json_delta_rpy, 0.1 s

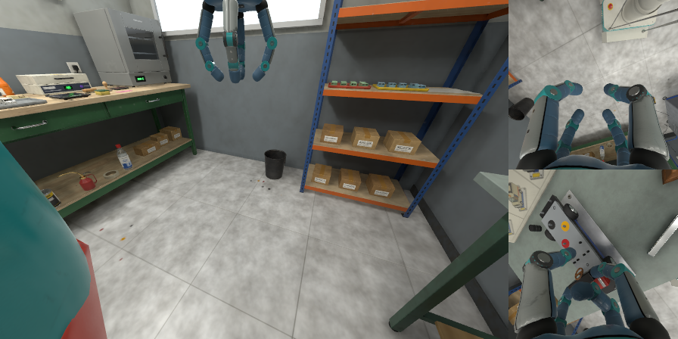R 555 -366 97, 23 -31 -92, -33 87 -38, 10, tips 0 -40 123, 4 0 118, 0 -17 79, -51 0 125. L 354 280 239, 0 0 -100, -78 -62 0, 44, tips 0 29 123, 29 0 123, 0 -28 123, -29 0 123. Base. Head 42 32. Camera 144 60 251, 63 56 -53, 66 -75 0

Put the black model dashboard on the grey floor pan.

{}
